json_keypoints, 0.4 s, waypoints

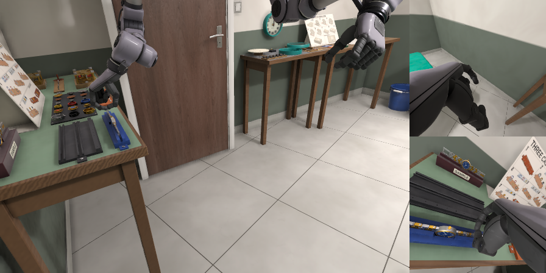R 236 -448 914, 0 0 -100, -19 -98 0, 0, tips 15 39 109, 21 51 110, 5 44 71, -11 41 63, -27 38 57. L 608 107 1057, -28 -57 -77, -93 35 7, 32, tips 15 -14 109, 24 -79 111, 5 -43 74, -11 -40 66, -27 -38 59. Base. Camera 1073 -353 1197, -85 25 -47, 31 95 -6
{"right": {"points": [235.3, -447.4, 1034.2, 237.4, -437.8, 914.2, 233.7, -457.4, 914.2], "thumb": [15.3, 39.3, 108.5], "index": [21.2, 50.9, 109.9], "middle": [5.0, 43.7, 71.2], "ring": [-11.4, 40.8, 62.9], "little": [-27.1, 37.5, 57.4]}, "left": {"points": [641.1, 175.1, 1150.1, 583.5, 115.9, 1059.3, 631.9, 97.4, 1055.5], "thumb": [15.2, -13.9, 109.4], "index": [23.8, -78.6, 110.6], "middle": [5.0, -43.3, 74.2], "ring": [-11.3, -39.8, 65.9], "little": [-27.1, -38.0, 59.2]}, "base": [0.0, 0.0, 0.000]}

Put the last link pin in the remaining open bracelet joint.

{"right": {"points": [235.3, -447.4, 1031.2, 237.5, -437.6, 911.2, 233.7, -457.7, 911.3], "thumb": [15.6, 40.8, 108.0], "index": [21.2, 49.3, 109.0], "middle": [5.0, 43.7, 71.8], "ring": [-11.3, 40.8, 62.9], "little": [-27.0, 37.5, 57.3]}, "left": {"points": [641.2, 175.2, 1149.8, 583.3, 115.9, 1059.1, 632.2, 97.3, 1055.2], "thumb": [15.3, -13.8, 109.4], "index": [23.4, -78.8, 110.4], "middle": [5.0, -43.3, 74.3], "ring": [-11.3, -39.8, 66.0], "little": [-27.2, -37.9, 59.3]}, "base": [-0.1, 0.1, 0.000]}
